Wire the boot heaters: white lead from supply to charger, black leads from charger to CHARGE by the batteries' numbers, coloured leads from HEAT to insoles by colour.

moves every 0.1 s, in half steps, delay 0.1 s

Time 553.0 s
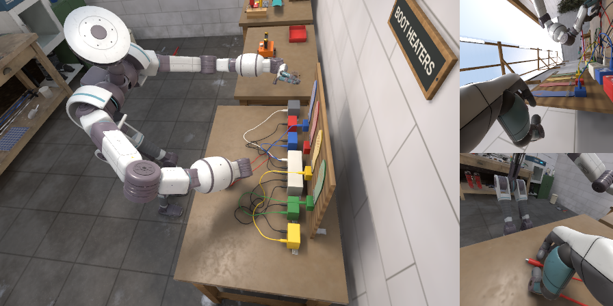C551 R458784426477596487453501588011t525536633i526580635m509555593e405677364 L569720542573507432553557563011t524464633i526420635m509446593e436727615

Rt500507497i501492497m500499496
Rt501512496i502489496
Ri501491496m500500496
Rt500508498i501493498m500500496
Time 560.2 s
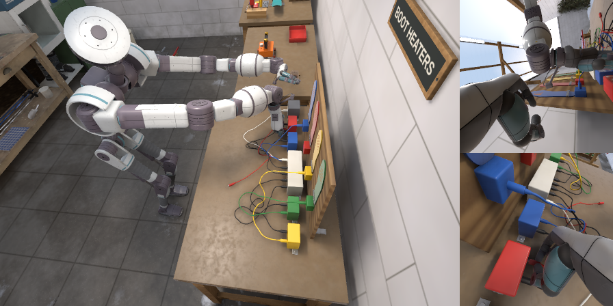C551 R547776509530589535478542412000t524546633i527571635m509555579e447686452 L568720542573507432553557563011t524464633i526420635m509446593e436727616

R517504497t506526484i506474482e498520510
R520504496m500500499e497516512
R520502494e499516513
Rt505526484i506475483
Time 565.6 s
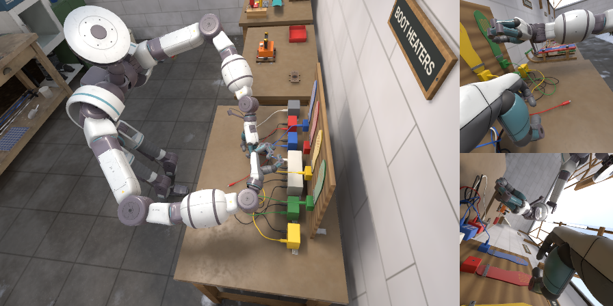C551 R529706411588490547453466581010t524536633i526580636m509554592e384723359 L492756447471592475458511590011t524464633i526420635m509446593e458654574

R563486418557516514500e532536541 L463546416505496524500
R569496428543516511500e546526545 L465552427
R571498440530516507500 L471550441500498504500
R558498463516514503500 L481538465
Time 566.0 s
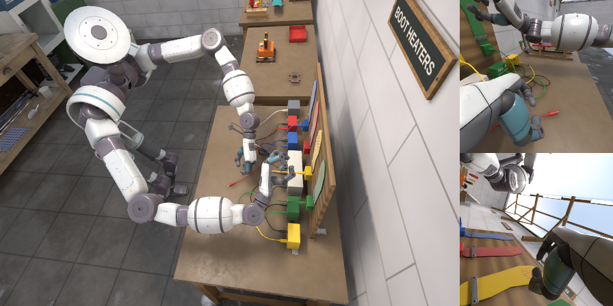C551 R541704393593485534465432565010t524536633i526580636m509554592e390729366 L484766431455586478455500590011t524464633i526420635m509446593e461663556

R540500483508510501500 L488530484
R520500496 L495512496
R506500501502502501500
L500500500
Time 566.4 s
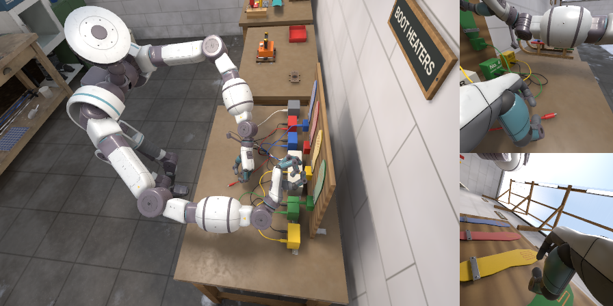C551 R550703388595484527470427561010t524536633i526580636m509554592e397729372 L481772426455586477455500589011t524464633i526420635m509446593e461667551

hold
hold
hold
hold
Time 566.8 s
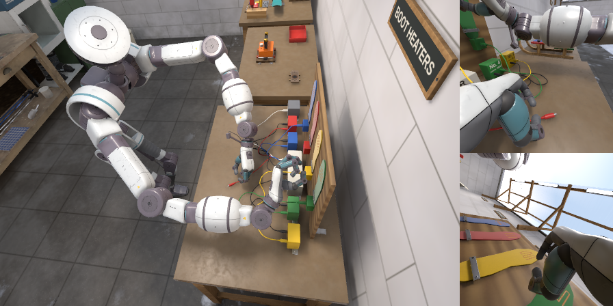C551 R550703388595484526471426561010t524536633i526580636m509554592e397729372 L481772425455586477455500589011t524464633i526420635m509446593e461668551

R501500503
hold
hold
hold
L495504498
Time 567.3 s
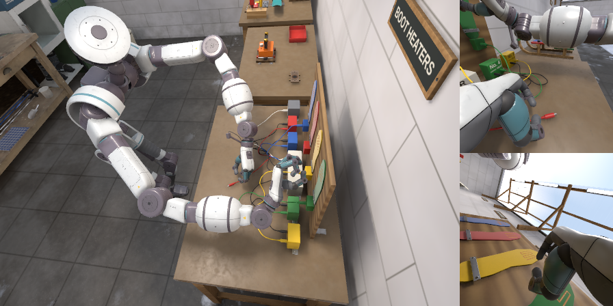C551 R550703388595484526471426561010t524536633i526580636m509554592e397729372 L481772425455586477455500589011t524464633i526420635m509446593e461668551

L485508493
L476516489
L473522486500498500500
L473530486
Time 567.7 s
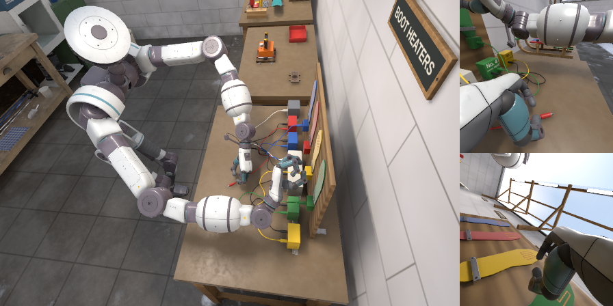C551 R550703388595484526471426561010t524536633i526580636m509554592e397729372 L478775424455586477455500589011t524464633i526420635m509446593e461668550

L477534488498498499500
L484534493
L491532496
R500500500 L496524498
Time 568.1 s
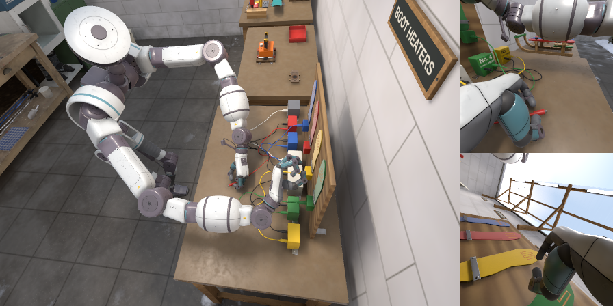C551 R550703388595484526471426561010t524536633i526580636m509554592e397729372 L474781422455586476454500589011t524464633i526420635m509446593e461672548

L498516499
hold
Lt500499501
L500504500
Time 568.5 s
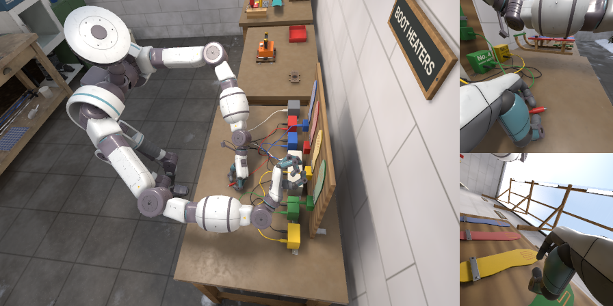C551 R550703388595484526471426561010t524536633i526580636m509554592e397729372 L474784422456586476454501589011t525464633i526420635m509446593e461674547

hold
Li500502500
Lt499496500i500505500
hold
Li500505500
Li500505500
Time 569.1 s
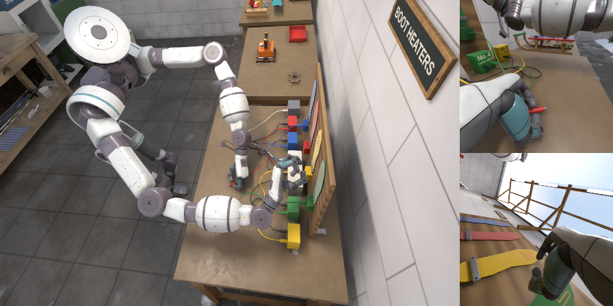C551 R550703388595484526471426561010t524536633i526580636m509554592e397729372 L474784422455586476454500589007t525462633i526424635m509446593e461674547

Lt499497500i500505500
Lt499497500i500505500
Lt499496500i500505500
Lt499496500i500505500
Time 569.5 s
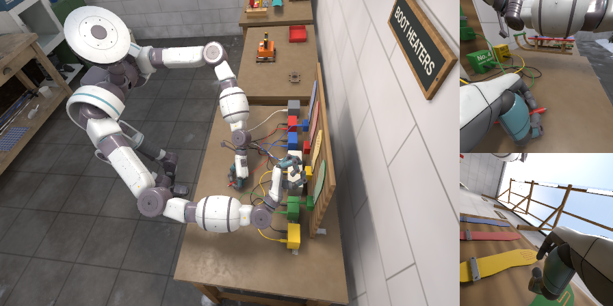C551 R550703388595484526471426561010t524536633i526580636m509554592e397729372 L474784422455586476454500589002t525460633i527430636m509446593e461674547

Lt499500500i500501500
Lt500496498i501504497m500500498
Lt501491496i502508495m500501496
L500504500t501487494i502511493
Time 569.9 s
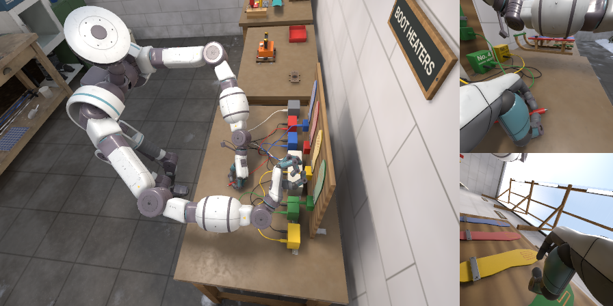C551 R550703388595484526471426561010t524536633i526580636m509554592e397729372 L474784422456586476454500589000t525460633i527432635m509446592e461674547

L500494500t501488495m500500496
L500484500t501487495i502511494m500500496
L500468500t501489496i502510495m500500496
L500456500t500493498i501506497m500500496
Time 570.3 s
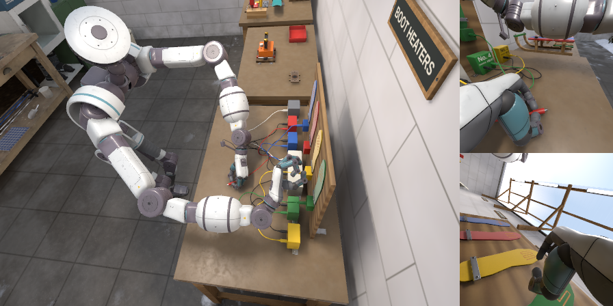C551 R550704388595484526471426561010t524536633i526580636m509554592e397729372 L474782422455586476454500589000t525458633i527432635m509446586e461673547

L502454501t500495498i501505497m500500496
L502462501m500500496
L500480500t501495498m500500496
L500492500m500499497
